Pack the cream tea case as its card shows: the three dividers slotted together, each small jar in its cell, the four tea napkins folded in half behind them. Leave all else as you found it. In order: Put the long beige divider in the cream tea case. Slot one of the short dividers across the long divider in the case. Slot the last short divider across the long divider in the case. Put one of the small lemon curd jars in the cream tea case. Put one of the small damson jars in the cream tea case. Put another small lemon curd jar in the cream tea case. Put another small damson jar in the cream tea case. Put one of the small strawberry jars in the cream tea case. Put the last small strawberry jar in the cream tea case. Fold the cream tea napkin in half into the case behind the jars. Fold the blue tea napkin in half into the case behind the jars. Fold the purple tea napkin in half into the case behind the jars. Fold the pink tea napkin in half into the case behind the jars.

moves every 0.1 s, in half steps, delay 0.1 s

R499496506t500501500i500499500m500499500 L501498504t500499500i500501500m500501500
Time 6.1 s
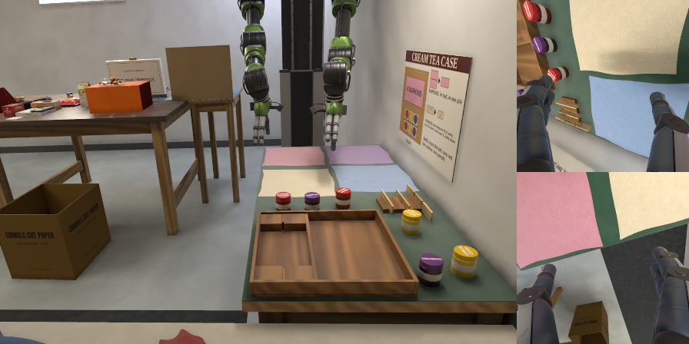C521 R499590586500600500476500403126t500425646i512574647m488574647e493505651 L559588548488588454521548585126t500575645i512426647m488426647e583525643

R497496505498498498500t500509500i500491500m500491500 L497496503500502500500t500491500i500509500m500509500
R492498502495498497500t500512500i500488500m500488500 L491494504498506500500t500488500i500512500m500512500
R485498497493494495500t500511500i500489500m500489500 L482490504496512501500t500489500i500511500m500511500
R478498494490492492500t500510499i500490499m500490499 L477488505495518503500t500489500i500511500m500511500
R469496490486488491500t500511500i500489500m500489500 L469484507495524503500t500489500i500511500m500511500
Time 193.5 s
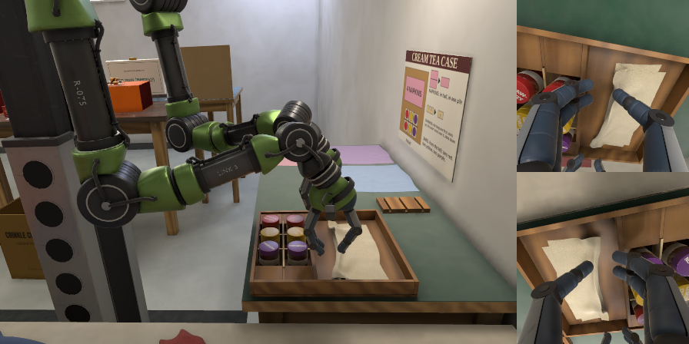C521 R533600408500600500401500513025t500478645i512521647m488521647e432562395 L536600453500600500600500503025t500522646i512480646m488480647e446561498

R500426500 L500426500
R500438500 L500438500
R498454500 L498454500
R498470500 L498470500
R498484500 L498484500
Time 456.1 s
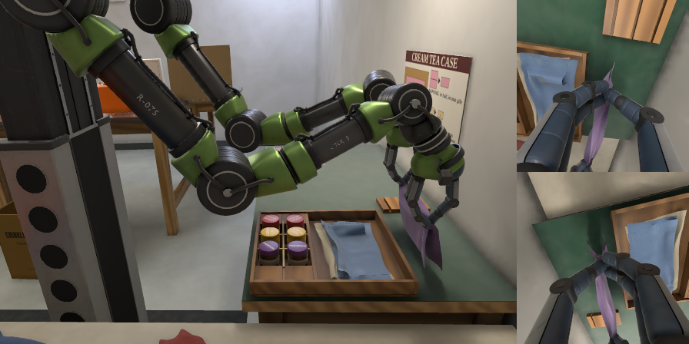C521 R580587406499600500401499516000t500496646i512508647m488508647e482559396 L585587457499600499600501501000t500510645i512500646m488498646e489558481

R453530492 L451530492
R450524496 L447524499
R447522501 L446520503
R447520503 L446518503
R447518503 L446520503
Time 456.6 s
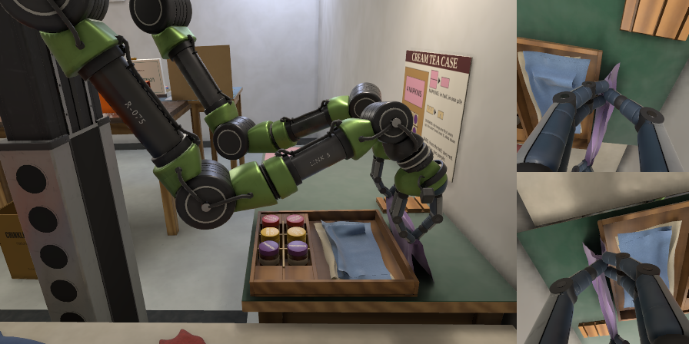C521 R572593404500600499401500515000t500496646i512508647m488508647e473564394 L576593455500600499600500501000t500510645i512500646m488498646e480563483

R447518503 L446520503
R446520503 L446518503
R446520503498500502500 L446518505
R447520503 L446520505
R449520503 L446522505
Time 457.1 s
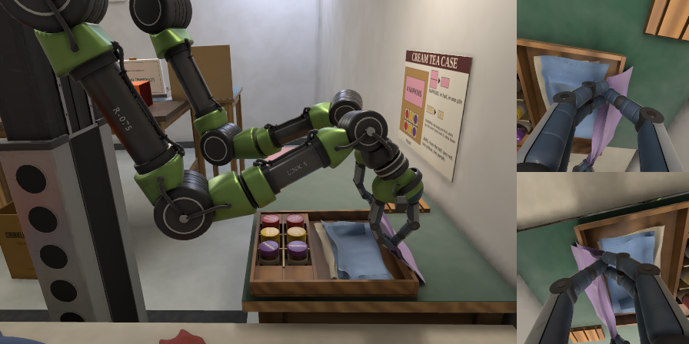C521 R562597404500600499401500515000t500496646i512508647m488508647e463568393 L566597456500600499600500501000t500510645i512500646m488498646e471568485

R451522502 L450522504
R453520502 L454522504
R457520501 L458520503
R460520502 L460520502
R464520502 L462520502
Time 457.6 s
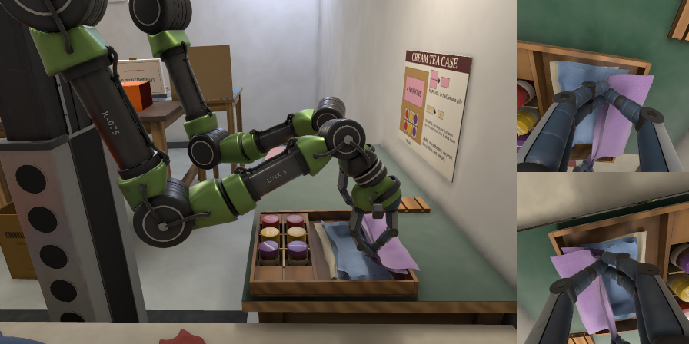C521 R552601405499600499401500515000t500496646i512508647m488508647e453572392 L555601457500600499600500501000t500510645i512500646m488498646e460571488

R464520502 L464522502
R464520502 L464522504
R464522502 L464522504
R464522502 L464524504
R464524502 L464524502
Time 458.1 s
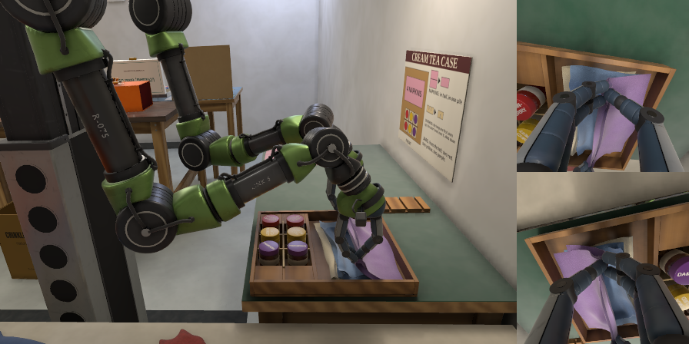C521 R545604405500600499401500515000t500496646i512508647m488508647e447573391 L549605457500600499600500501000t500510645i512500646m488498646e455573490

R465522501 L464524502
R465522501 L466522503
R468520503 L468522503
R472518502 L474518503
L482512502
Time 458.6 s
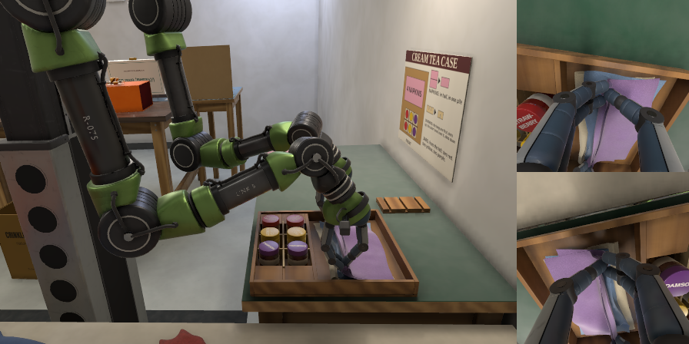C521 R538609405499600499401500515000t500496646i512508647m488508647e439574389 L542609458500600499600500501000t500510645i512500646m488498646e447574493

R490506500 L490506500
hold
hold
hold
hold
hold
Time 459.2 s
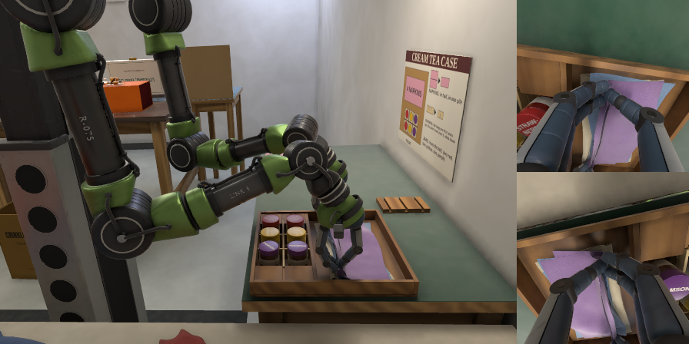C521 R537610405499600499401500515000t500496646i512508647m488508647e438574389 L540610458500600499600500501000t500510645i512500646m488498646e446574493

hold
Rt500520488i500485493m500483492 Lt500481490i500513493m500513493
R498502500t500506495i500495497m500494496 Lt500492496i500501497m500501497
Rt500489499i500507500m500506499 Lt500505500i500489500m500488500
Rt500487499i500511500m500511499 Lt500510501i500483501m500484501
Rt500482501i500513501m500513501 Lt500513501i500482501m500483501
Rt500490501i500508500m500508501 Lt500508501i500488501m500491501
Ri500503500 L498502500t500503500i500495500m500497500
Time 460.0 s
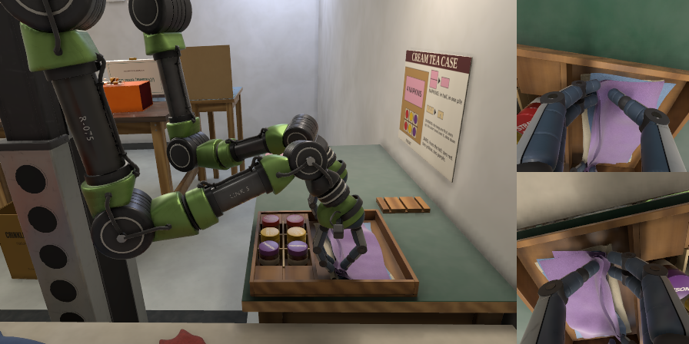C521 R537610405499600499401500515015t500484645i512516647m488516646e438574389 L540610458499600499600501501016t500518645i512485646m488484646e446574493

hold
Li500501500
hold
L496500501
R498502498500500502500 L494500501
R496502499501500506500 L492500500
R496502501502500508500 L490500500
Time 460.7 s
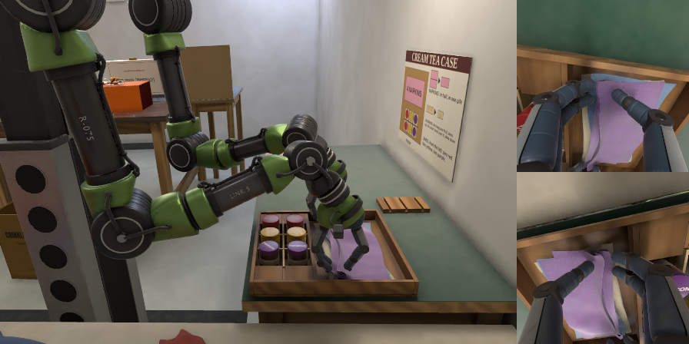C521 R537610405499600499401499515023t500480645i512519647m488519647e438574389 L540610458500600499600501501023t500521645i512481647m488481646e446574493

R496502501502500508500 L490498500
R496502501500500508500 L490496502
R492502500500500510500 L490494502
R488502501500500510500 L490492502
R486502501502500508500 L490490500
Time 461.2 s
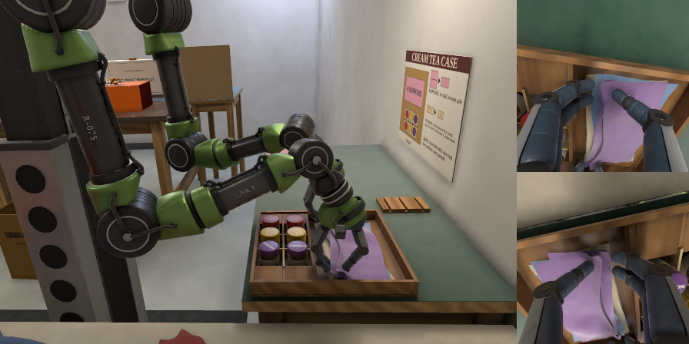C521 R536610405493600499401493515023t500480645i512519647m488519647e440574389 L538610458499600499600501501023t500521645i512481647m488481646e445574494

R484502501502500508500 L490490500
R482500502500500508500 L492488500
R482496500500500508500 L492488502
R484488501 L494486501
R488480501 L494486501
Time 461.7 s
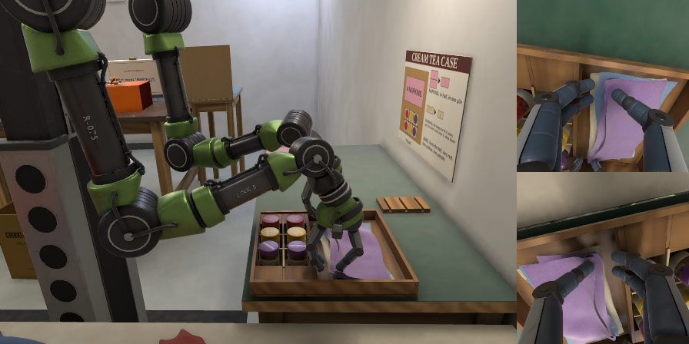C521 R532610405487599500402487515023t500479645i512519647m488519647e441574390 L537607458500600499600500501023t500521645i512481647m488481646e444574494

R492472502500500498500 L494482501
R496466501501500494500 L496480501
R500466500500500492500 L496480501
R500470500500500490500 L498484500
R500480500
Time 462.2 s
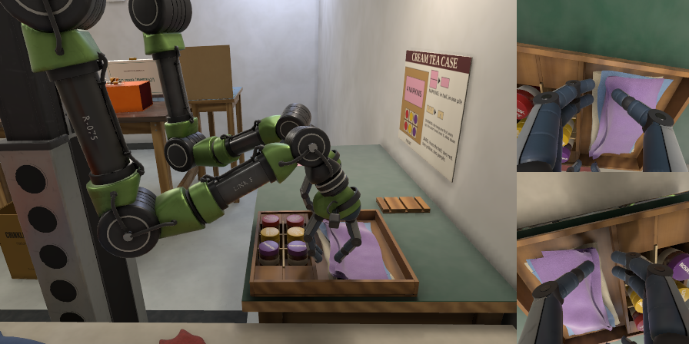C521 R532604406490599500402490515023t500479645i512519647m488519647e440574390 L536603458500600499600500501023t500521645i512481647m488481646e444574494

R500488500499500494500 L500494498
hold
hold
L498500500
R498502500
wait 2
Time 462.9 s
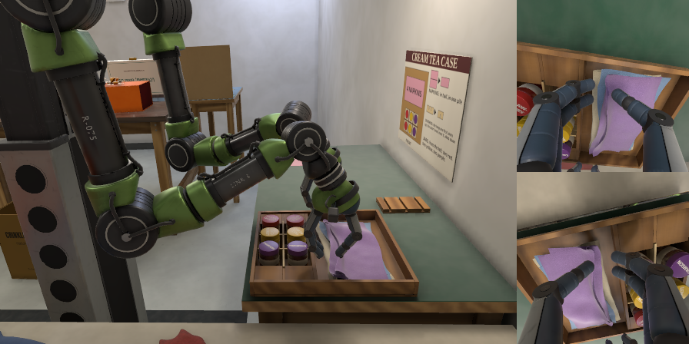C521 R532602405493600499401493515023t500479645i512519647m488519647e439574389 L536602458499600499600501501023t500521645i512481647m488481646e445574494

R505504503500500498500t500492500i500508500m500508500 L503504495500502500500t500509500i500491500m500491500
R511508506t500488500i500512500m500512500 L510508490t500511500i500488500m500489500
R521514510501498496500t500490500 L519514482500504500500t500510500m500490500
R528520515501496494500i500506500 L526518476500504500500
R534522517500496492500 L529520471500506500500
R534522517500496492500 L530520469
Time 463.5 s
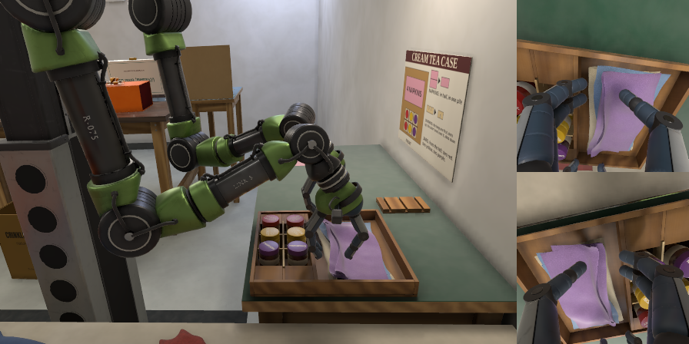C521 R535604407494600499401494514045t500469646i512530647m488530647e441574390 L539604456499600500600501500044t500531645i512470647m488470647e447574492

R532522516500496492500 L529520471500506498500
R527522513 L525520474
R521522510 L518520480500504498500
R514522507499500496500 L511520485
R509520504 L508520490
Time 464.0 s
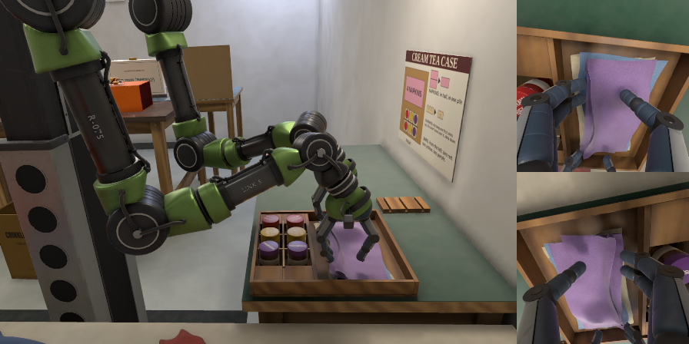C521 R542608410498600499401499512046t500468646i512531647m488531647e444573391 L545608450500600500600500496046t500532645i512469647m488469647e452573490

R505522503500500498500 L505520495
R502522502 L503522497
R502522502 L503522497
R500522500 L503522497
R502518502 L502520498
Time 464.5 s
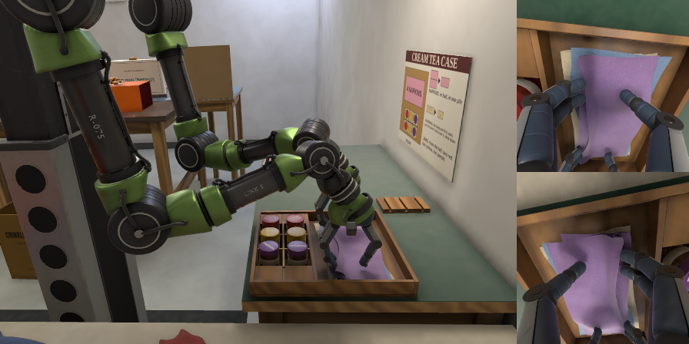C521 R543612410500600499401500512046t500468646i512531647m488531647e444573391 L546612449500600500600500496046t500532645i512469647m488469647e453573489

R500514500
L498510500
hold
hold
hold
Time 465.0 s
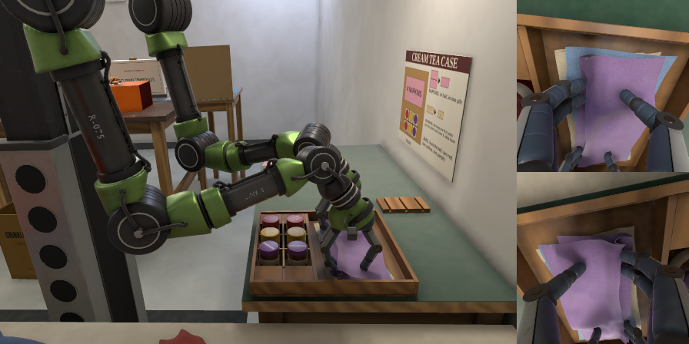C521 R543614410500600499401500512046t500468645i512531647m488531647e444573391 L547614449500600500600500496045t500532645i512469647m488469647e453573489

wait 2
R500504500t500499500 L502504500
R502506500 L506504499
Lt500501501
hold
Rm500499500 L500504500
hold
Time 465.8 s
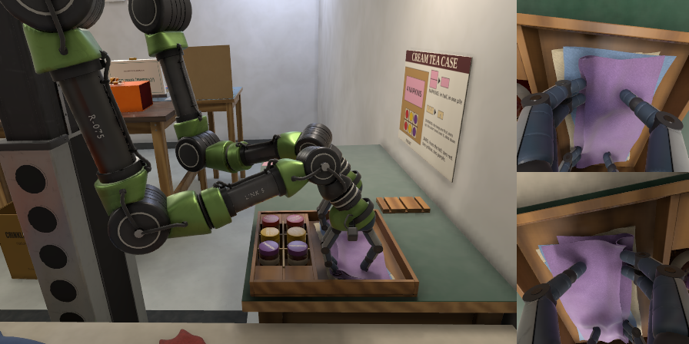C521 R544614410500600499401500512045t500469645i512531647m488532647e444573391 L547614449500600499600500496045t500532646i512469647m488469647e454573489

hold
Ri500516501m500516501
hold
Ri500516500m500516500
Ri500512499m500513499
Lt500502500
hold
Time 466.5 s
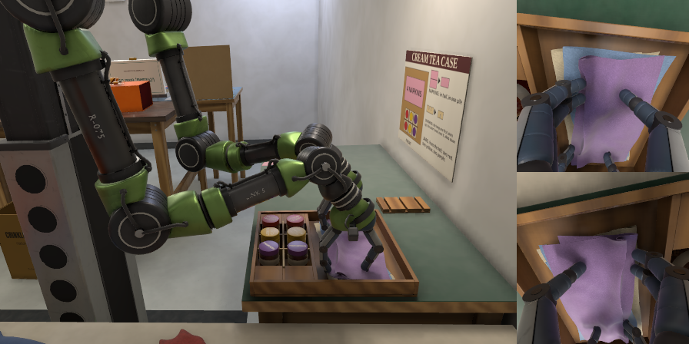C521 R544614410500600499401500512062t500468645i512548647m488548647e444573391 L548614449500600499600500496045t500531646i512469647m488469647e454573489

hold
R498504500
Lt500502500
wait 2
Li500485501m500485501
hold
Li500485500m500485500
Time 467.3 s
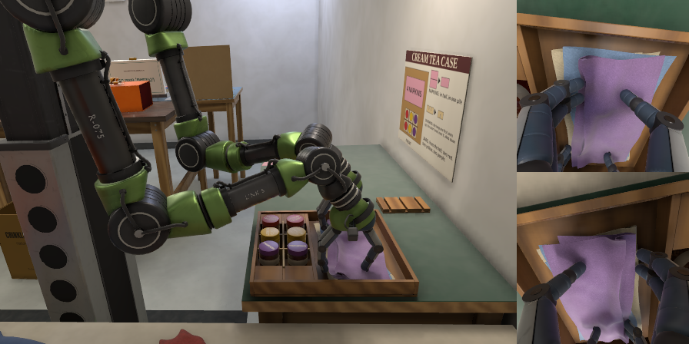C521 R544615410500600499401500512067t500468645i512552647m488552647e444573391 L548614449500600500600500496052t500532645i512463647m488463647e454573489

Li500491499m500490499
hold
hold
Lm500499500
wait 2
R498496500 L498494500
R498488500 L498486500
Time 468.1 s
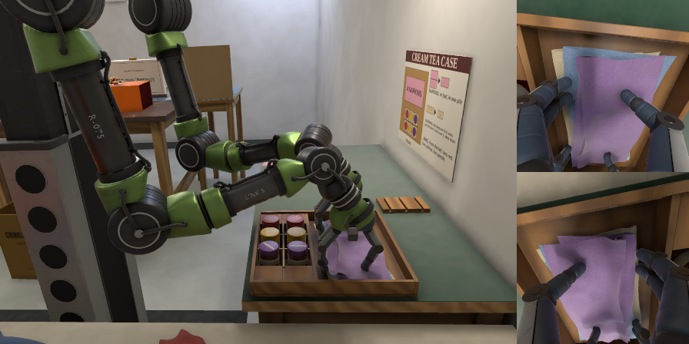C521 R544615410500600499401500512067t500468645i512552647m488552647e444573391 L547614449500600499600500496065t500533645i512451647m488451647e454573489

R498480500 L498478500
R496474501t500499500 L498472502
R494466501 L495462503
R492460502 L491452506
R491446504500498500500 L488440509500498500500
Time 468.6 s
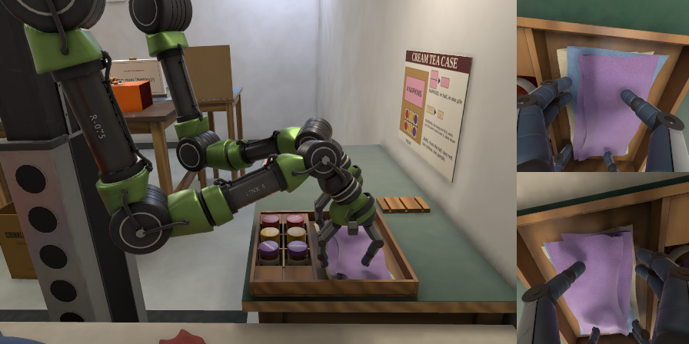C521 R544611410500600499401500512068t500467645i512553647m488552647e445573391 L547610449500600500600500496065t500533645i512451647m488451647e454573489

R485436505 L483430514
R473430508 L469430525
R457434511 L453438537500498502500
R434450518 L434458553
R415468524 L420474564
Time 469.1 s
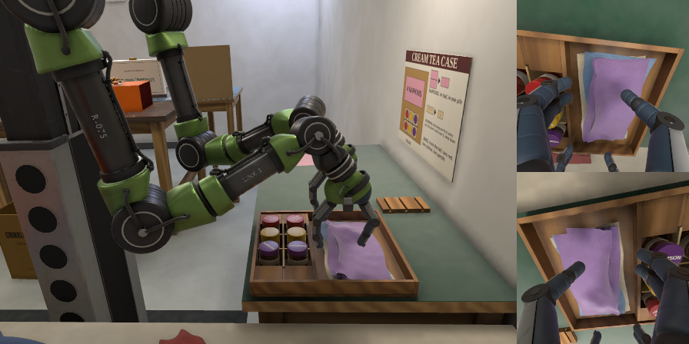C521 R540598411500600499401500511068t500467645i512553647m488552647e445573391 L543597452500600499600500497065t500534646i512451647m488451647e453573490

R405484526 L415488571
R407492526 L416494569
R419498521 L427498560500500500500
R432500518 L439500550
R448500513 L453502539
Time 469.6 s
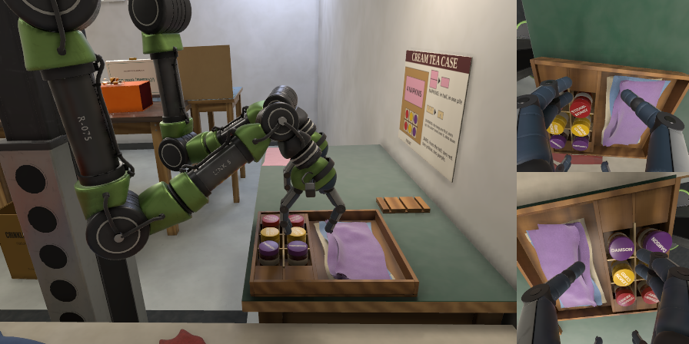C521 R523594416500600499401500511068t500467645i512553647m488552647e433574389 L528593465500600499600500497065t500534646i512451647m488451647e438574497

R463500510 L467502527
R477502505 L479502515
R488502502
hold
hold
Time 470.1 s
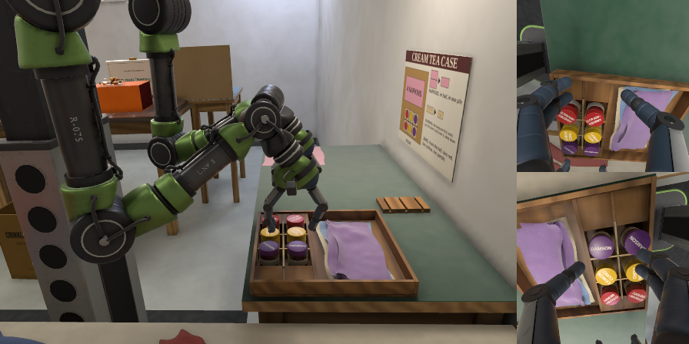C521 R516594418500600499401500511068t500467645i512553647m488552647e428574386 L521593471500600499600500497065t500534646i512451647m488451647e431574500

hold
hold
B500505500
B500511500
B500518500
B500524500
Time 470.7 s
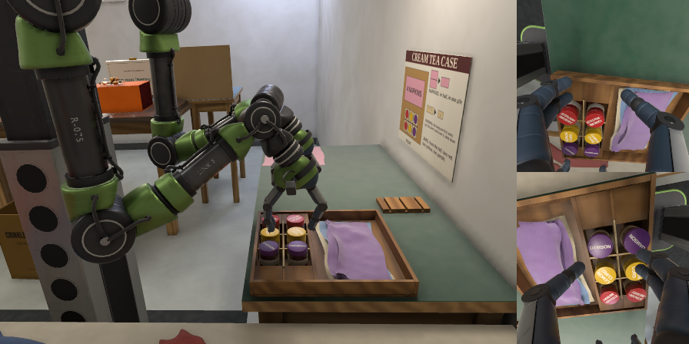C521 R516594419500600499401500511068t500467645i512553647m488552647e428574388 L521593472500600500600500497065t500534646i512451647m488451647e431574502

L499502506 B500530499
B500536499
B500541500
B501546500
B501550499
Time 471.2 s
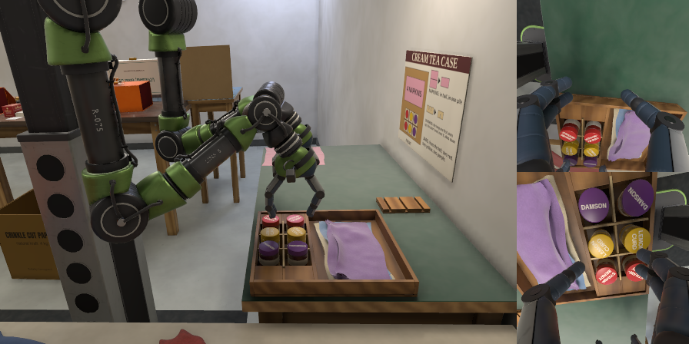C521 R518594439500600499401500511068t500467645i512553647m488552647e430574410 L523593491500600499600500497065t500534646i512451647m488451647e432574524

B500555499
B500559499
B500562499
B501565499
B501568499
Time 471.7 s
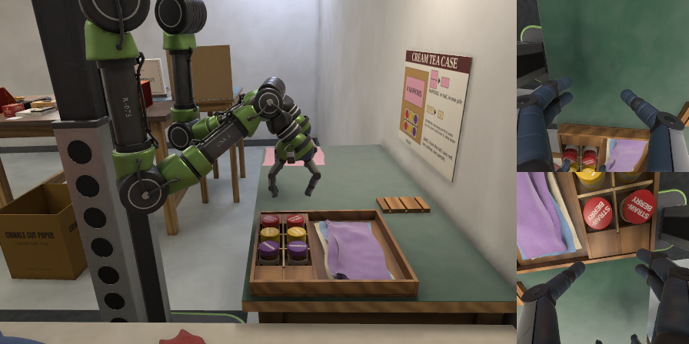C521 R520594466500600499401500512068t500467645i512553647m488552647e432574435 L525593518500600499600500497065t500534646i512451647m488451647e434574548

B500570499
B500571499
B500572499
B501573499
B500573499
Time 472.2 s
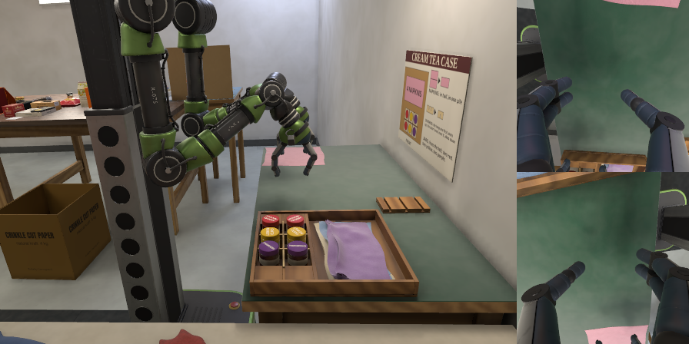C521 R523594503500600499401500512068t500467645i512553647m488552647e434574472 L528593555500600499600500496065t500534646i512451647m488451647e438574585

R498502500 B501572500
B500571500
B501569499
B500567499
B500564499
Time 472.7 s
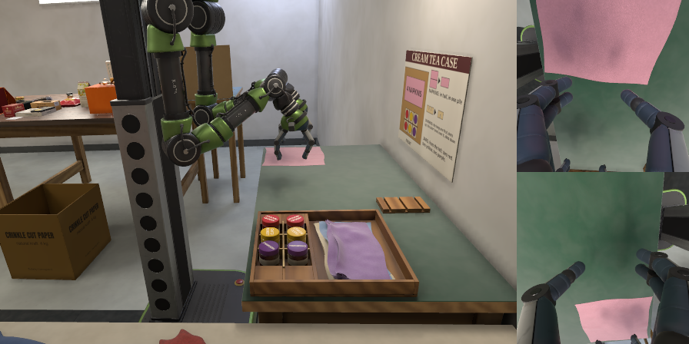C521 R526594544500600499401500512068t500467645i512553647m488552647e438574517 L532593597500600499600500496065t500534646i512451647m488451647e442574630

B500562499
B501558499
B500554499
B500549500
B501544499
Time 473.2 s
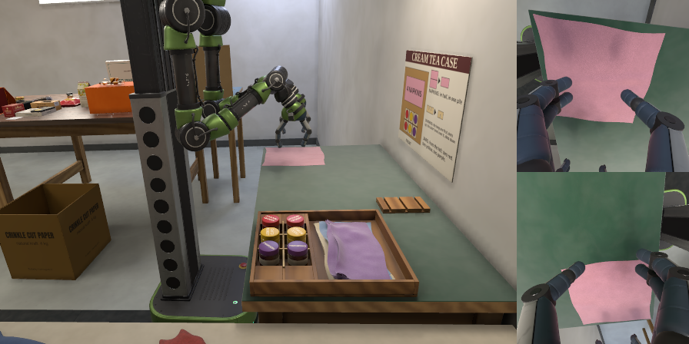C521 R529594577500600498401500512068t500467645i512553647m488552647e439574546 L534594629500600498600500496065t500534646i512451647m488451647e445574660

B501539499
B500534499
B500528500
B500522500
B500517500
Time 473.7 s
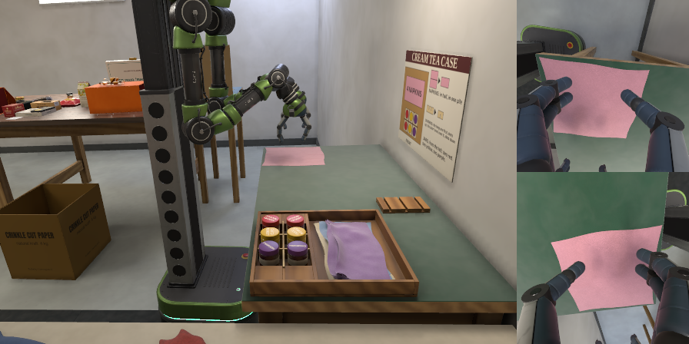C521 R530594593500600499401500513068t500467645i512553647m488552647e441574563 L536593646500600499600500496065t500534646i512451647m488451647e447574677

B500511500
hold
hold
hold
hold
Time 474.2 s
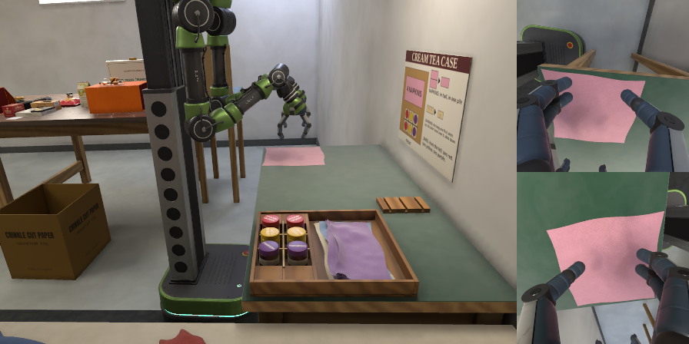C521 R531594597500600499401500513068t500467645i512553647m488552647e441574566 L536593649500600499600500496065t500534646i512451647m488451647e448574680

hold
hold
hold
hold
hold
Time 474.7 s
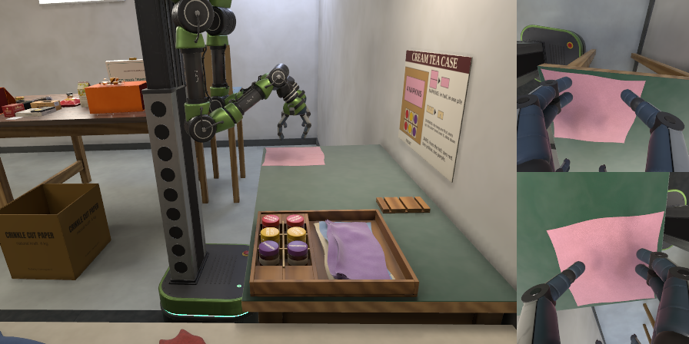C521 R531594597500600499401500513068t500467645i512553647m488552647e441574566 L536594649500600499600500496065t500534646i512451647m488451647e447574680

hold
hold
hold
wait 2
R497508495t500501500i500493500m500493500 L494508493t500499500i500507500m500507500
R494516491i500488500m500488500 L490514490i500512500m500512500
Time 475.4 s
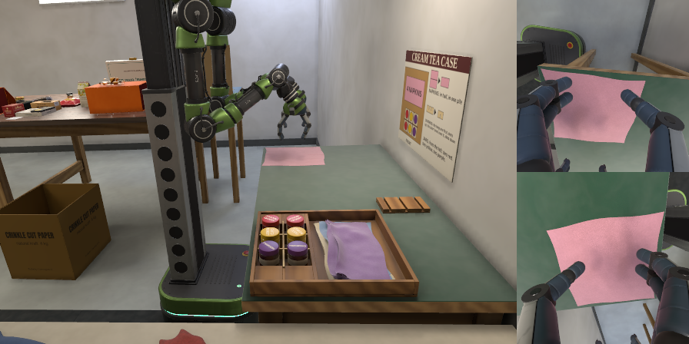C521 R531594597500600499401500513068t500467645i512552647m488552647e441574566 L536593649500600499600500496065t500534646i512451647m488451647e447574680

R488528484i500488500m500488500 L484526483i500512500m500512500
R485536479i500488500m500488500 L479536478500498500500t500499500i500512500m500512500
R482546473i500488500m500488500 L476548472t500496500i500501500m500501500
R482552471t500506499i500497500m500497500 L473554471t500489498i500505499m500505499
R482554471t500501500i500498500m500498500 L473554471500498500500t500499500i500502500m500502500
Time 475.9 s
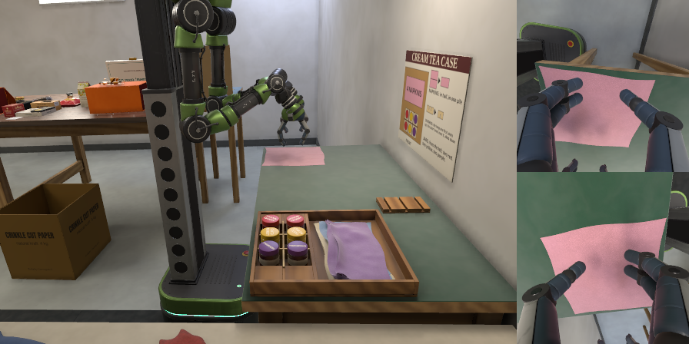C521 R528600594500600499401500513050t500468645i512535647m488535647e437574564 L533600646500600499600500496049t500531646i512464647m488464647e445574681

R484552473t500503499i500496499m500497499 L474552473t500494498i500509499m500509499
R485548479t500508498i500490498m500490498 L479546476500498500500t500506501i500503500m500503500
R488540482t500499500i500499500m500499500 L484540481
R491538488t500496501i500500501m500500501 L489536486
R494534491i500502501m500502501 L492534491
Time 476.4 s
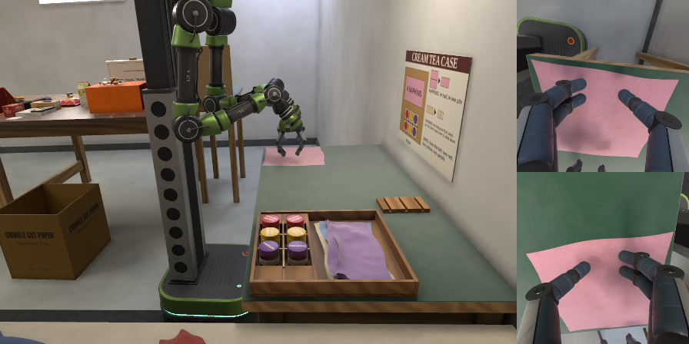C521 R526609590500600499401500513040t500473644i512530646m488530646e430573562 L529609641499600499600501497044t500531645i512470646m488470646e441573685

R497532495 L494530493
R497528495 L495528497
Rt500499500 L497518497
hold
hold
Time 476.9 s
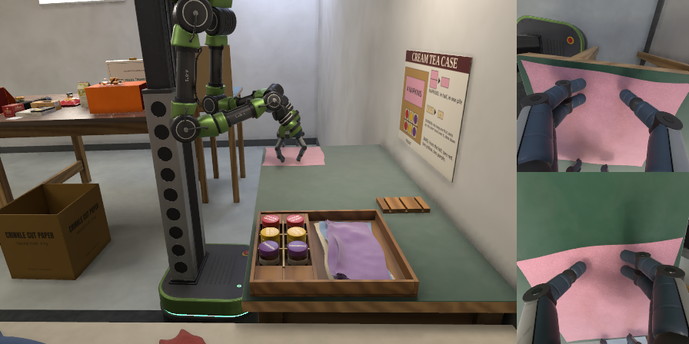C521 R525614589500600499401500513046t500468645i512531647m488531647e427573561 L529614641499600499600501498045t500532646i512470646m488469646e440573686

hold
R500502498
hold
hold
hold
R499504496 L499502496
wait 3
R499506496 L497506497
R497510497 L497510497
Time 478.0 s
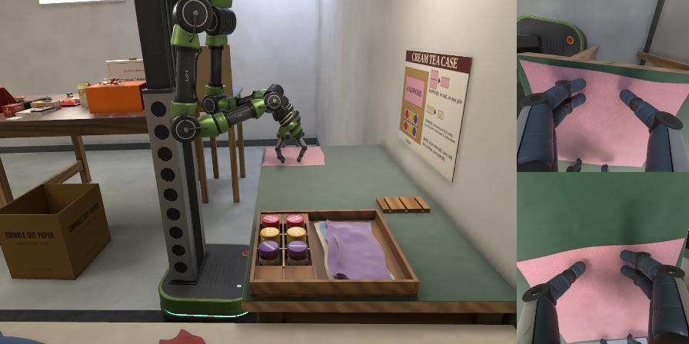C521 R526615589500600499401500513046t500468645i512531647m488531647e427573561 L529614641499600499600501498045t500532646i512470646m488469646e440573686

R497514497 L497514497
R498514498 L498514498
R498514498 L498516498
R498514498 L498514498
L498512498
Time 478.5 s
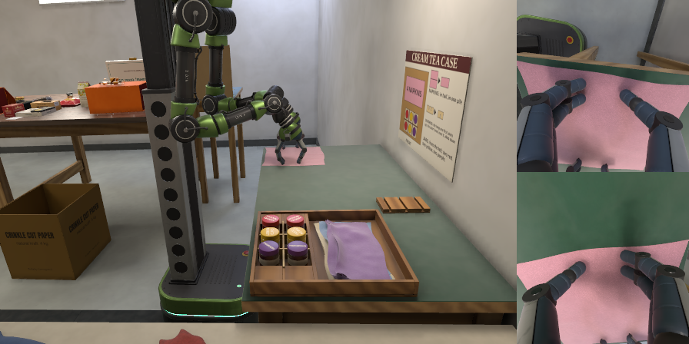C521 R525616589500600499401500513046t500468645i512531647m488531647e427573561 L529616641499600499600501498045t500532646i512470646m488469646e440573686

hold
hold
Li500499501
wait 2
Rt500511501 Lm500499501
Lt500501500
Rt500512501
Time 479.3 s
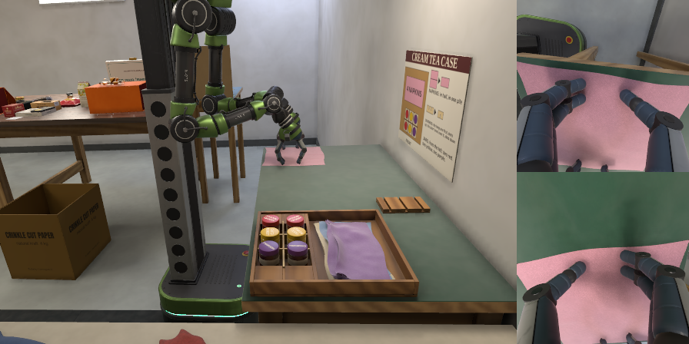C521 R525616589500600499401500513044t500470646i512531646m488531646e427573561 L529617641500600499600500498045t500532645i512469646m488470646e440573686

Rt500513499 Li500499501m500499500
Rt500514499
Rt500514498
hold
Rt500511498
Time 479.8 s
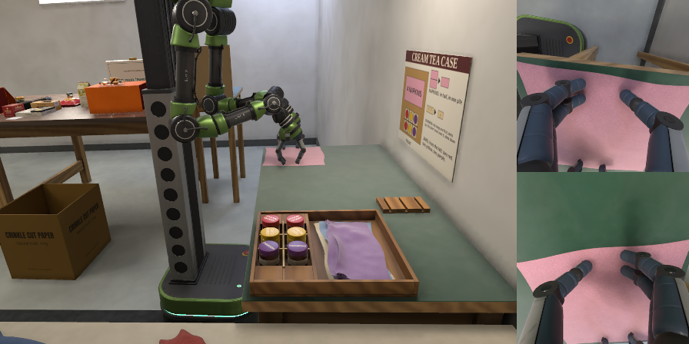C521 R526616589502600499401502513037t500477647i512531647m488531647e427573561 L529617641499600499600501498045t500532645i512469646m488469646e440573686

Lt500501501i500499502
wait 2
Lt500488501
hold
Lt500487500
Lt500485498
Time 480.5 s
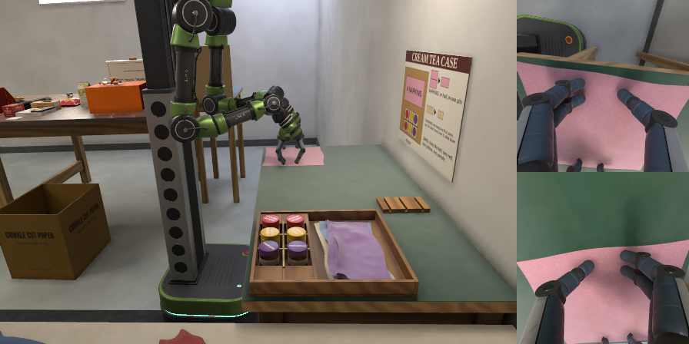C521 R526616589502600499401502513034t500480647i512531647m488531647e427573561 L529616641500600499600500498042t500528647i512467648m488469646e440573686

Lt500486498
hold
hold
hold
hold
hold
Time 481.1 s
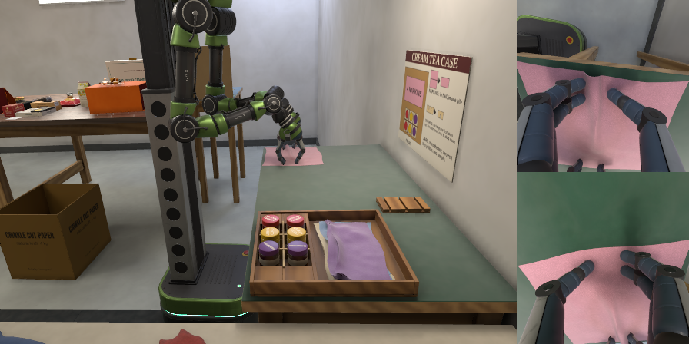C521 R526616589502600499401502513034t500480647i512531647m488531647e427573561 L529616641499600499600501498028t500514646i512469647m488469646e440573686

hold
Rt500514498
hold
hold
hold
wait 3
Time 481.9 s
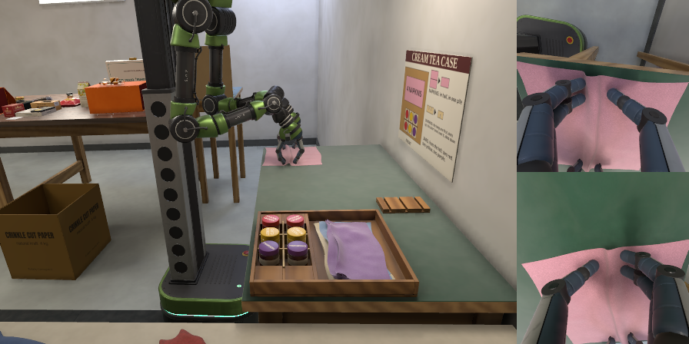C521 R526616589502600499401502513028t500486647i512531647m488531647e427573561 L529616641499600499600501498028t500514646i512469647m488469646e440573686

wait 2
Rt500509498i500495500m500495500 Lt500494500i500507499m500505500
hold
Ri500495500m500495500 Lt500499499
Rt500510498i500495500m500495500 L493512497t500500499i500506500m500505500
Ri500495500m500495500 Li500505500m500505500
Rt500510498i500495500m500495500
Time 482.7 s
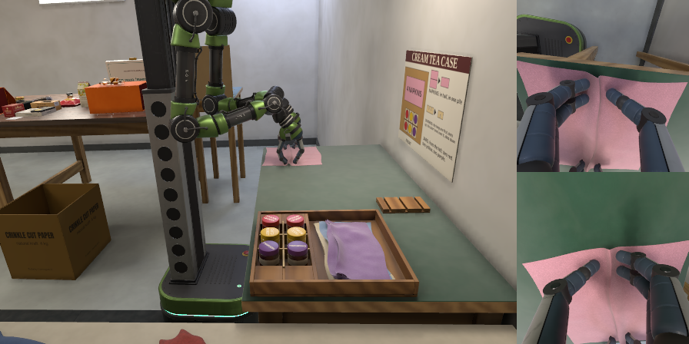C521 R527616589502600499401502513020t500487648i512525647m488525647e427573561 L529617641500600499600500498021t500513645i512475646m488475646e440573686

Rt500511498i500495500m500495500 Li500505500m500505500
Ri500495500m500495500 Lt500499500i500505500m500504500
R491516496i500495500m500495500 Li500501500m500505500
Ri500495500m500495500 Lt500499500m500505500
Ri500495500m500495500 Lm500505500
